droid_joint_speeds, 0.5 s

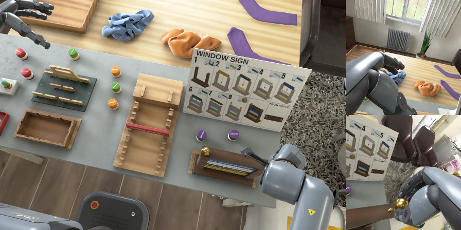R joints 103 137 -116 104 -101 48 -149, 397 -601 1126, 0 0 -100, 78 -63 0, 18, tips 16 29 123, 25 64 124, 6 62 124, -13 42 57. L joints 47 57 -14 113 -119 75 -95, 576 79 1317, 24 -70 -67, -94 -35 3, 96, tips 17 13 122, 29 -106 123, 6 -107 125, -18 -107 121. Torso joints 778. Base. Camera 197 -344 1858, 35 8 -93, 21 -98 0

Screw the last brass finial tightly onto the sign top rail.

[-0.07, -0.02, 0.01, -0.02, 0.03, -0.07, -0.01, 0.97, 0.000, 0.000, 0.000, 0.000, 0.000, 0.000, 0.000, 0.000, 0.000, 0.000, 0.000, 0.000, 0.00, 0.00, 0.00, 0.00, 0.00, 0.00, 0.00, 0.00, 0.000, 0.000, 0.000, 0.000, 0.000, 0.000, 0.000, 0.000, 0.000, 0.000, 0.000, 0.000, 0.000, 0.000, 0.000, 0.000]
